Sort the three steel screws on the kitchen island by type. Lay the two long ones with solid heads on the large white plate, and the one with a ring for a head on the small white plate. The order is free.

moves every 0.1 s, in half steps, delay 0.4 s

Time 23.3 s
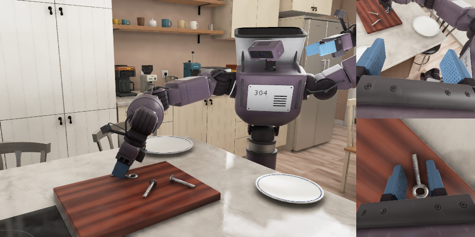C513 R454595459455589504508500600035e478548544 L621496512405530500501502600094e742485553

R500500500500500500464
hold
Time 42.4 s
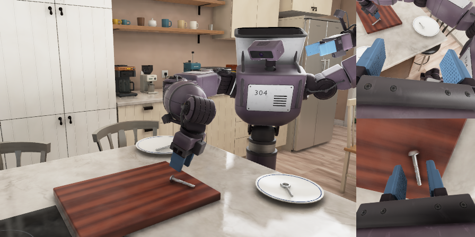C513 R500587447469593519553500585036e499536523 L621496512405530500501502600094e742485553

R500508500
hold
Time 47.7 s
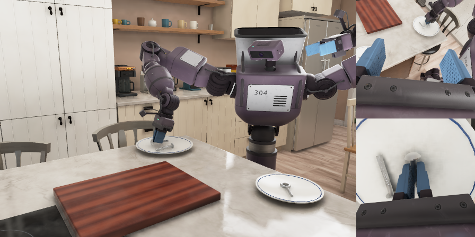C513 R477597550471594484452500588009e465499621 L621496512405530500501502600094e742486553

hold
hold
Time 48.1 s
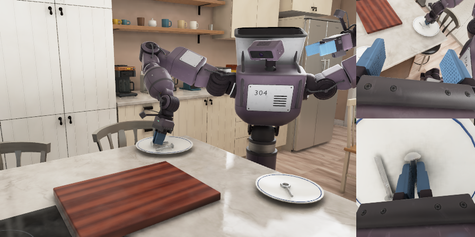C513 R477598550471594484452500588017e465499620 L621496512405530500501502600094e742486553

R502494500
R502482500500500500517
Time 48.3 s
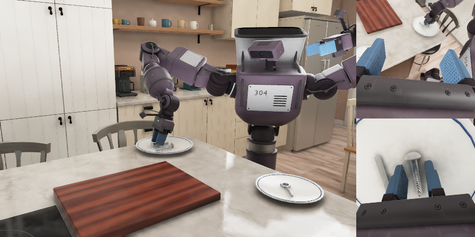C513 R477597550471594484452500588036e465499620 L621496512405530500501502600094e742486553

R500456500
R500428502500498500540
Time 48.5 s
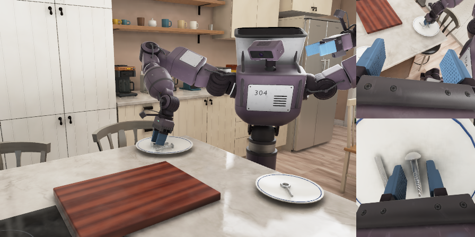C513 R477597550471594484452500588036e465499620 L621496512405530500501502600094e742486553

R502410504500498500540e529470553
R502402502500500500540
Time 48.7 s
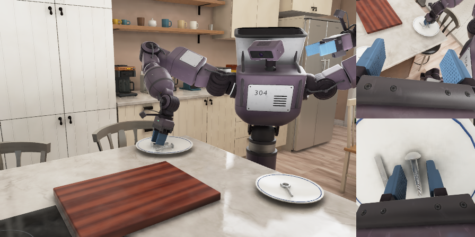C513 R477596550471594484452500588036e465499621 L621496512405530500501502600094e742486553

R500412500500500500531
R500428500
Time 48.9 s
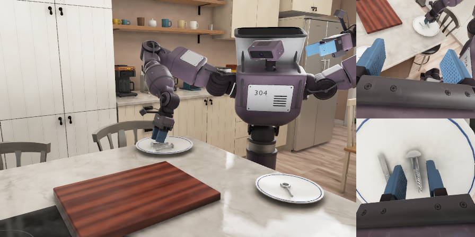C513 R477588550471594484451500587048e468495626 L621496512405530500501502600094e742486553

R500450500
R500470502
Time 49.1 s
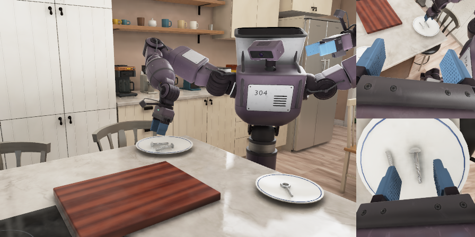C513 R478577550471594484451500587077e471492632 L621496512405530500501502600094e742485553

R500488500
hold
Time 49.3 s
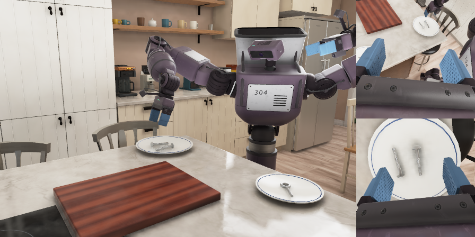C513 R478571550471594484451500587094e474490636 L621496512405530500501502600094e742485553

hold
hold
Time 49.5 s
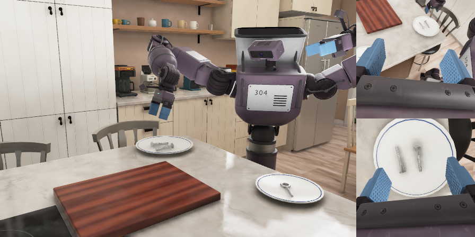C513 R478566550471594484451500587094e475490637 L621496512405530500501502600094e742485553

hold
hold
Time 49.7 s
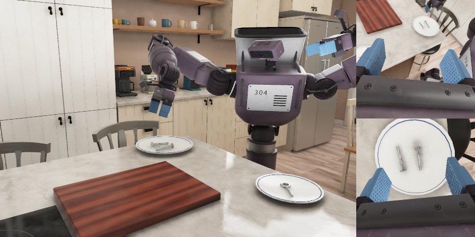C513 R478565550471594484451500587094e475490637 L621496512405530500501502600094e742485553

R500500500
hold
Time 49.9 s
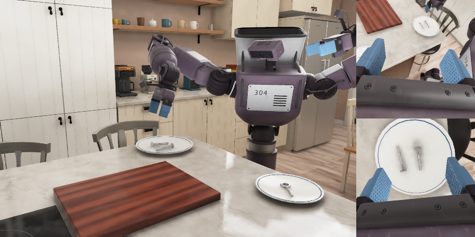C513 R478565550471594484451500587094e475490637 L621496512405530500501502600094e742485553

hold
hold
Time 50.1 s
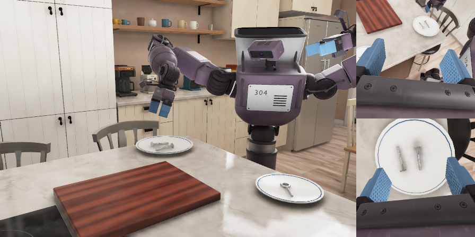C513 R478565550471594484451500587094e475490637 L621496512405530500501502600094e742485553

hold
hold
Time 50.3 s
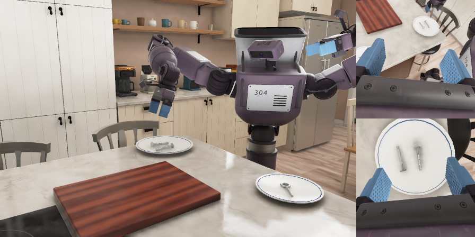C513 R478565550471594484451500587094e475490637 L621496512405530500501502600094e742485553

hold
hold
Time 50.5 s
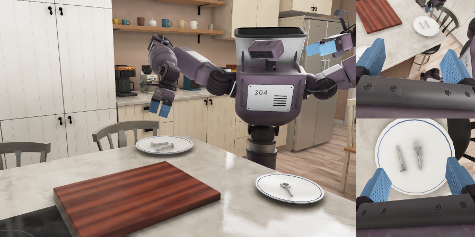C513 R478565550471594484451500587094e475490637 L621496512405530500501502600094e742485553

done
